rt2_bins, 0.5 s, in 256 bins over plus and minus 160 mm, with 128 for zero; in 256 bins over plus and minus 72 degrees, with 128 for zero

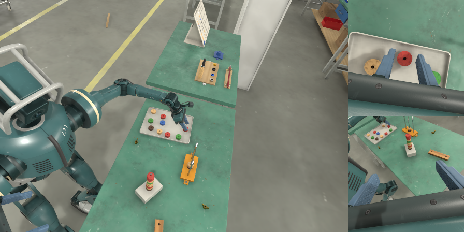R 303 -199 354, 29 81 -50, 95 -31 4, 110. L 416 612 42, 51 18 -84, 33 -94 0, 41. Base. Camera 683 -264 1045, -26 64 -72, 86 50 14

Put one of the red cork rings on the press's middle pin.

0 128 128 128 128 128 128 0 129 128 114 128 128 128 160 128 128 128
